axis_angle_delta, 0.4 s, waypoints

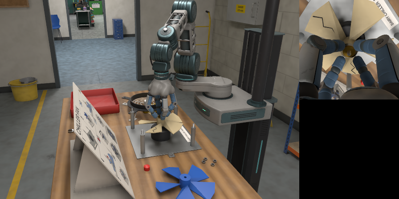R 429 196 116, 0 0 -100, 0 100 0, 29, tips 0 -24 157, 25 0 157, 0 24 158, -24 0 158. Base. Camera 723 1159 597, -23 -90 -38, -97 25 -1

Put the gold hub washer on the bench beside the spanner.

position: 0.0 0.0 0.0; gripper: 1.4; thumb: 0.0 0.7 0.0; index: -0.7 0.0 0.0; middle: 0.0 -0.6 -0.1; ring: 0.8 0.0 0.0
base: 0.0 0.0 0.0
